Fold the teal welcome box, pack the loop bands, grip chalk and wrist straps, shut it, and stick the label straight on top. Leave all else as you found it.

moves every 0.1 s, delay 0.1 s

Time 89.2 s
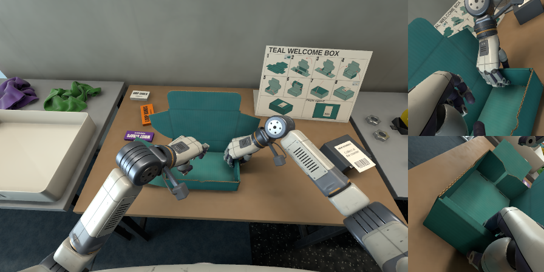C553 R528662341500600500400500498003t514541623i518559625m504559624r488558620l473559609e594620276 L492633326514597518432522430017t517475606i517431608m506457574r490460566l479461559e418635253 E500552

hold
R501498499
R501498498 L500499499
L500499499
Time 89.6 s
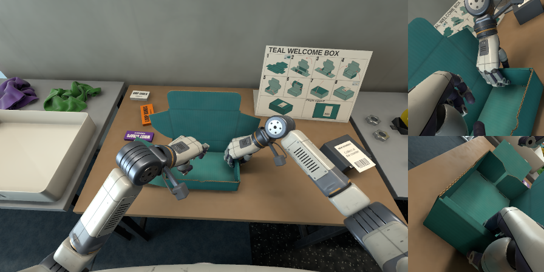C553 R529661341500600500400500498003t514541623i518559625m504559624r487558620l473559609e594620276 L492633326514597517432522430017t517475606i517431608m506457574r490460566l479461559e418635253 E500552

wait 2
Lt501500500i500499501
Lt516492503i499488506m499500508r500500502
Lt538474500i501464508m498487535r499501517l500501507
Lt546456488i502440496m497441550r496472548l496491531
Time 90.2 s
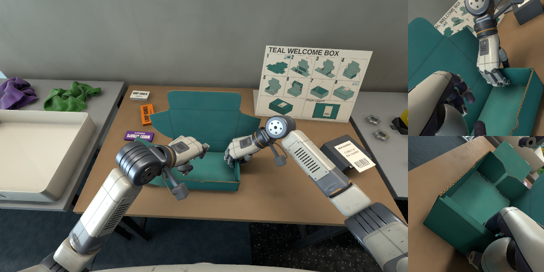C553 R529661340500600500400500498003t515541623i518559625m504559624r487558620l473559609e594620275 L492633326514597518432522430017t521474608i517427610m506457576r490460567l479461559e418635253 E500552

Lt533444473i507444484m499398522r493420544l486453543
Lt503445467i509467483m500411494r493402512l478426522
Lt493464475i508487490l485429493
Lt494484487i504496497m500490492r500478489l491465485
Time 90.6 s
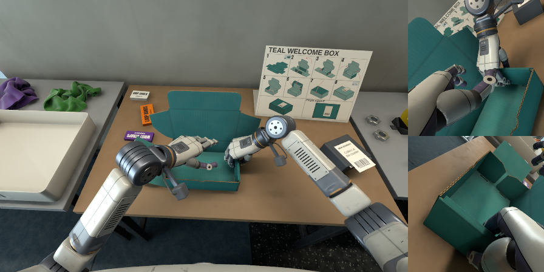C553 R529661340500600500400500498003t515541623i518559625m504559624r487558620l473559609e594620275 L492633326514597517432522430037t570415586i523362602m504363617r483388618l464418605e418635253 E500552

Lt496498500i497511511m500509506r501496497l498490493
Lt495514511i490542527m499547518r501524513l501509507
Lt485529515i490573527m500588497r504573506l509542515
Lt475542508i496574513m502586460r506591470l518572493
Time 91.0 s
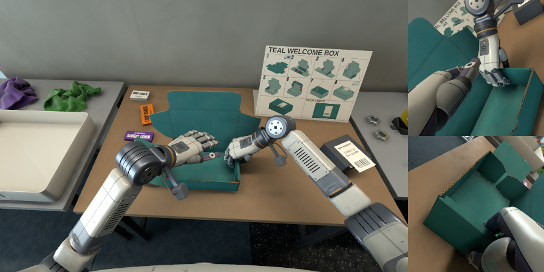C553 R529661340500600500400500498003t515541623i518559625m504559624r487558620l473559609e594620275 L492633326514597518432522430015t559402579i521373613m504370619r483369609l457384592e418635253 E500552

Lt468543497i500552500m503551453r506563451l517563465
Lt477528494i502525496m502514472r503522461l505535458
R500499500i502478490l500499500 Lt486516496i501508498m500502492l505508474
Lt495505497i501505499m500500495r500501493l503500491
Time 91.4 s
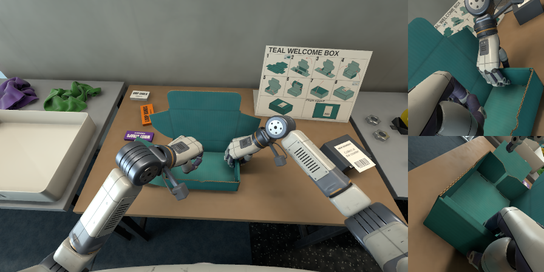C553 R529661340500600500400500498003t515541623i518559625m504559624r487558620l473559609e594620275 L492633326514597518432522430000t527451585i517448626m506456580r490459573l475461569e418635253 E500552

L506501500500498500500t497502498i500503499r500500495
R500500500 L528503498500489499500e529508499
L550506496500480499500t499500498e542508506
L560506495501477498500e544505515
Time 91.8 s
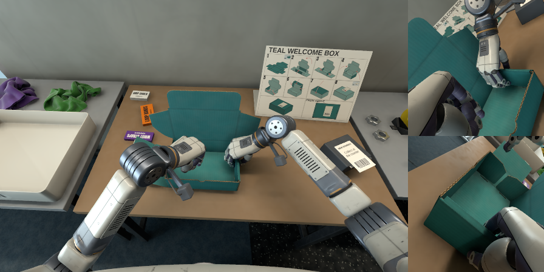C553 R529661340500600500400500498003t514540623i517559625m504559624r487558620l473558609e595620275 L493633326514597518434523429000t521456582i517452624m506456575r490460567l477461560e422636253 E500552

L556506496502478498500e537500521
L546507496502482498500e536499516
L537508497501485499500e535499505
L525509498500490499500
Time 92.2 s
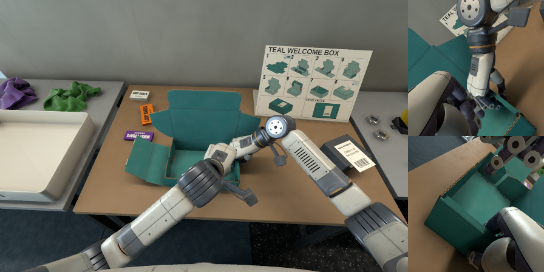C553 R528661340500600500400500498003t514540623i517559625m504558624r487558620l473558609e594620275 L517636324510597523461525411000t521456580i517452625m506456575r490460566l478461560e438637259 E500552

Rt506530485i503477490m500493497r500499500l500499500 L515509499500494499500
L506511499
Ri502478490 L501512500
Ri499480491l500499500 L499513500
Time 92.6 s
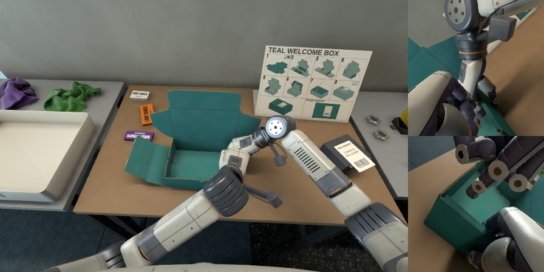C553 R528661340500600500400500498003t515541623i520559625m504558624r487558620l473558609e594620275 L524639324508597524470525408000t521456580i517452625m506456575r490460566l478461560e446638258 E500552

L499513500
Ri501478490l500499500 L500513500
L500512500
Rt502529484i497482492r500498500l500499500 L500511500
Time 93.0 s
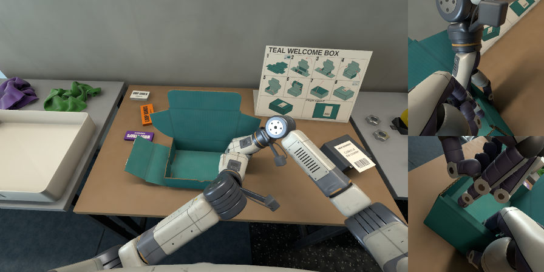C553 R528661340500600500400500498003t517541623i523559625m504558624r487558621l473557609e594620275 L525645324508597524470525408000t521456580i517452624m506456575r490460566l478461560e444638256 E500552

Rt498531483i492490496m500494498r501497499l500498499 L499512500
L499509500
Rt500530484i496483493r501496498l502497499 L499509500
L499509500
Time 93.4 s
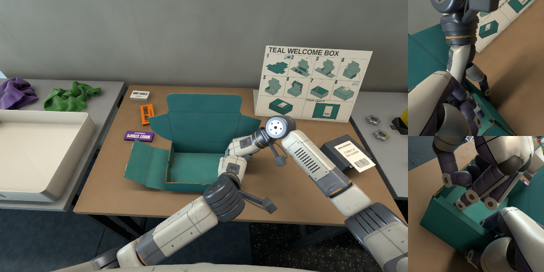C553 R529661340500600500400500498003t518541623i524559625m503559625r488558621l472557609e594620275 L524649324508597524470525408000t521456580i517453624m506456575r490460566l478461560e443638255 E500552

Ri497481492l503498500 L499508500
L499505500
hold
hold
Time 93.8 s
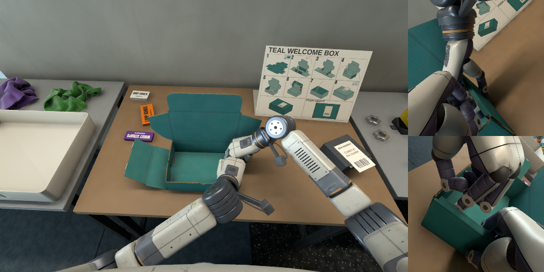C553 R529661340500600500400500497003t517540623i521559625m503558625r488558620l473556609e594620275 L524652324509597524470526408000t521456580i517453624m506456575r490460566l478461560e442639254 E500552

hold
hold
L500503500
L500505500
Rt500530484i499481491m501494497r500497499
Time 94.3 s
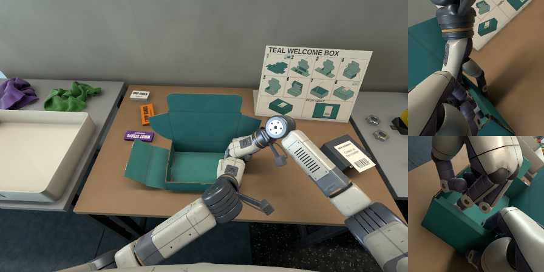C553 R529661340500600500400500497003t516540623i521559625m503558625r488558620l473556609e594620275 L524652324509597524470526408000t521456580i517453624m506456575r490460566l478461560e441639254 E500552

Li500501500
hold
Li500499500
Li500499500
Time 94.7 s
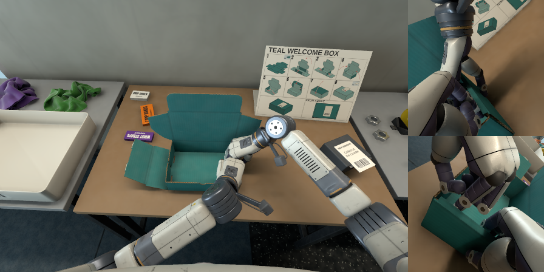C553 R529661340500600500400500497003t516540623i521559625m504558625r487558620l473556609e594620275 L524653324509597524470526408000t521456580i517453624m506456575r490460566l478461560e441639253 E500552

L500502500
L500504500i500498501
L500505500
hold
Lt500501501
Li499498501
hold
